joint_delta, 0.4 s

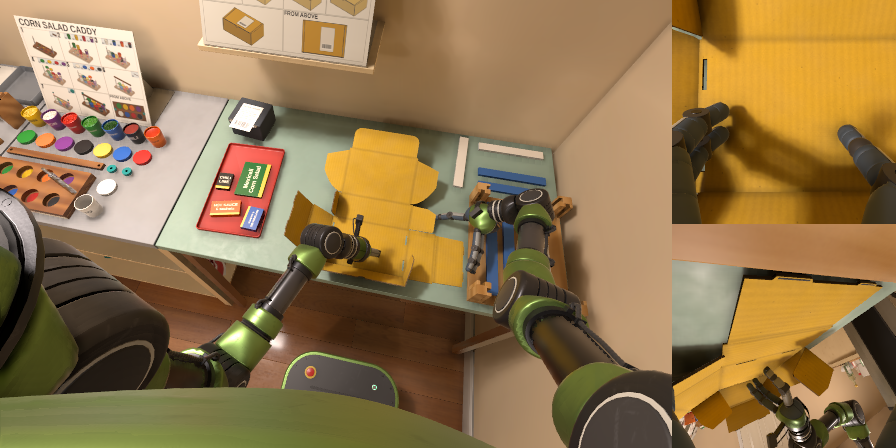R joints 17 29 43 47 -83 147, 533 -220 36, -52 55 -65, -84 -46 28, 126, tips 0 -103 127, 12 101 129, -12 101 129. L joints -20 -8 97 36 -60 85, 478 38 21, 44 0 -90, -9 -100 -4, 99, tips 0 59 145, 12 -57 147, -12 -58 146. Torso joints 755. Base. Camera 93 13 891, 45 10 -89, 21 -98 0

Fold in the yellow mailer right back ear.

R494404657580425576499t500500500i500501500m500501499 L497503488492506502499t500499501i500500500m500502501 B500500500
